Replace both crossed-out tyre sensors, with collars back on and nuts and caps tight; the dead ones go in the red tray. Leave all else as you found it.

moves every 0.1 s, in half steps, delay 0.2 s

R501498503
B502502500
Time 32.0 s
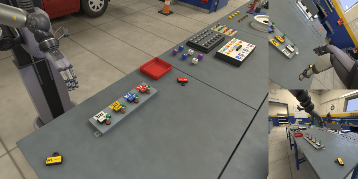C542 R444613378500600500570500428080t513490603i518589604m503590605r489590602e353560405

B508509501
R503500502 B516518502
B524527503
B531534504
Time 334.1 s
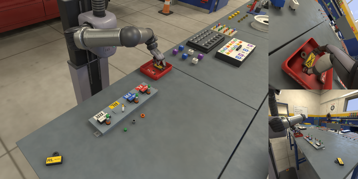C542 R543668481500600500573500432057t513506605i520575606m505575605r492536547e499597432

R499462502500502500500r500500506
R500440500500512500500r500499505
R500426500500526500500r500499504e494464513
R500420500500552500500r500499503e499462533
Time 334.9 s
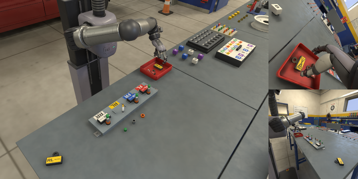C542 R543650481500600500545500411071t513497604i520581606m505582605r492534555e498589437

R417484385498606499500e445418467
R408494372500608500500e439436441
R405498367499608502500e431444434
R403500366501608503500e426456425
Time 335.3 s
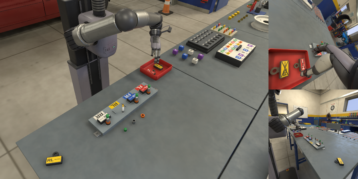C542 R532645466501600500483500401071t513497604i520581606m505582605r492534555e490576433

R403500366501606503500
R402500367500608500500
R402502367500608500500
R402502367499608502500
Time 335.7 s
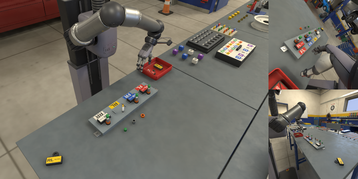C542 R515645442500600500427500432071t513497604i520581606m505582605r492534555e476570418

R403502368501606503500
R403502368501606503500
R405502370500606500500
R404502371500606500500
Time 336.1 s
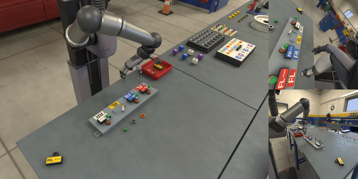C542 R499645419500600500400500490071t513497604i520581606m505582605r492534555e456571403

R406500372500606500500
R406500372499604502500
R407500371499604502500
R407500371499604502500
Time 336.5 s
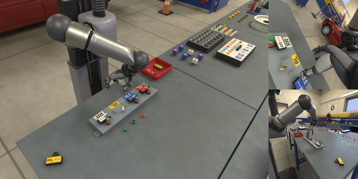C542 R480645393501600501420500560071t513497604i520581606m505582605r492534555e433576395

R407498371499606502500
R407498371499606502500
R407498371499606502500e448550491
R407500371499606502500
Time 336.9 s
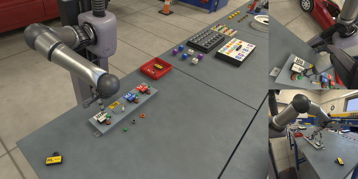C542 R463645370501600501472500596071t513497604i520581606m505582605r492534555e418584393

R407500371499604502500
R414498381499596502500
R425498393497586501500
R436502405497580501500e533560474
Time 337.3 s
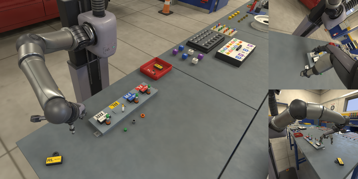C542 R446646347501600501535499594071t513497604i520581606m505582605r492534555e414592391

R446516417496586502500e523568477
R451536430499594502500e498566489
R466550455499592502500e442544511
R482552480499586502500
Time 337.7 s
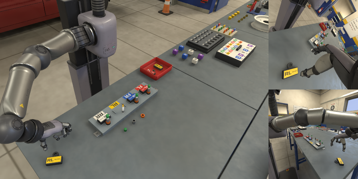C542 R436648332500600500577500564071t513497604i520581606m505582605r492534555e418603388

R498550496498572499500
R505548503498552499500
R505544503498530499500
R505528503
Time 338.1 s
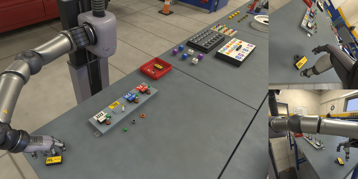C542 R433657329500600500597500526071t513497604i520581606m505582605r492534555e402607393

R503512502
hold
hold
hold
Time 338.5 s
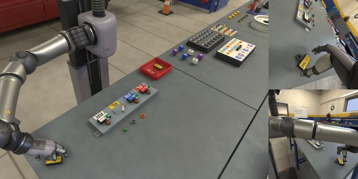C542 R433662329500600500599500517071t513497604i520581606m505582605r492534555e400609394

hold
hold
R502496504
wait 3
R502506501
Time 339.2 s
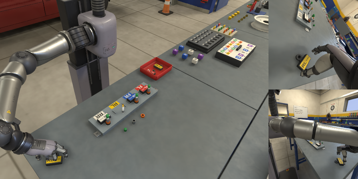C542 R434662329500600500598500517071t513497604i520581606m505582605r492534555e399609394

R502514504
R502524504
R501530503
R501528503
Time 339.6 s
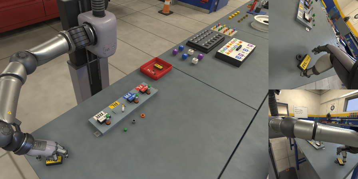C542 R434664329500600500598500518071t513497604i520581606m505582605r492534555e400609394

R501522503
R501512503
hold
hold
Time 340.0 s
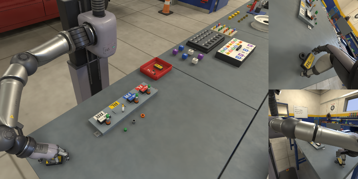C542 R434668329500600500598500517071t513497604i520581606m505582605r492534555e400610394

hold
Rt500504500i500497500m500496500
Rt500511500i500489500m500489500
Rt500502500i500501500m500499500
Rt500506500i500498500m500497500r500500499
Rt500504500i500498499m500496500r500500501
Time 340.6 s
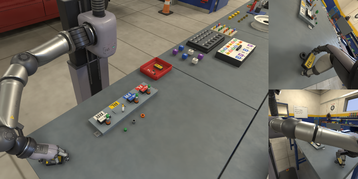C542 R434669329500600500598500518058t513504605i520575606m505575605r492534555e400610394

Rt500504500i500493499m500495500
Rt500503500i500497500m500495500r500500501
Rt500501500i500501500m500499500
Rt500506500i500499500m500498500r500500498
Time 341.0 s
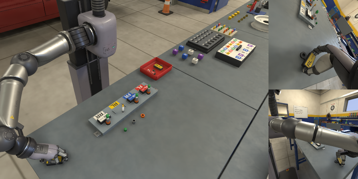C542 R434668329500600500598500518054t513506605i520573605m505573605r492534556e400610394

Rt500511499i500496500m500496499
R502494501t500512499i499495500m500495499r500500497
R502478501t500512499i499494500m500493499
R502456501i499493500m500492499r500500498
R502436504i500493500r500500498
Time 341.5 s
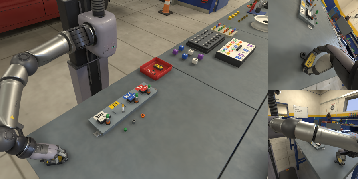C542 R434668329500600500598500518052t513508604i520573605m505573605r492534553e400610394

R502424504r500500498
R501418503
R501418503r500500498
R504416508
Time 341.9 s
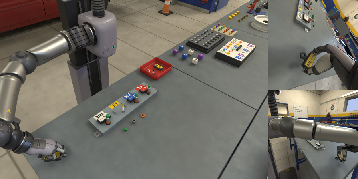C542 R434656329500600500598500518051t513508604i520572605m505572605r492534551e399608395

R513418516
R531426536t501512499m500493499r500501498
R546440556500494500500
R557462568500462500500
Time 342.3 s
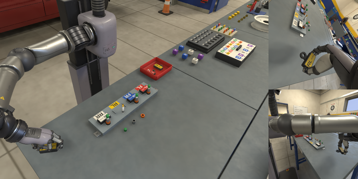C542 R436642332500600500598500517051t513508604i520572605m505572605r492534549e397606396

R561482571500428500500
R562494569502398501500r500501499
R562500569502384501500
R560498568501378498500
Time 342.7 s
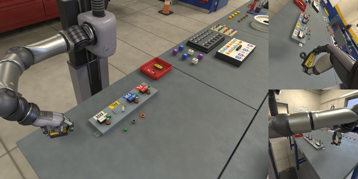C542 R446637343500600499586501550051t513508604i520572605m505572605r492535548e398603396

R559498570501378498500
R559498570501378498500
R557498568500376500500
R557498568500376500500e564462491
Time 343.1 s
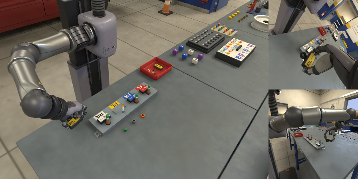C542 R456637355500600500530500596051t513508604i520572605m505572605r492536547e410596391

R557498568500376500500e566450499
R557498568500378500500e564444505
R557498568500378500500e566432516
R557498568500378500500e572418530
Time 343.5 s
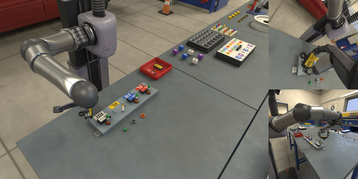C542 R467637366500600499456501590051t513508604i520572605m505572605r492536547e421588391

R557498568502378501500e577404548
R557498568502378501500e571408556
R556498567502378501500e554430549
R552504565500378500500
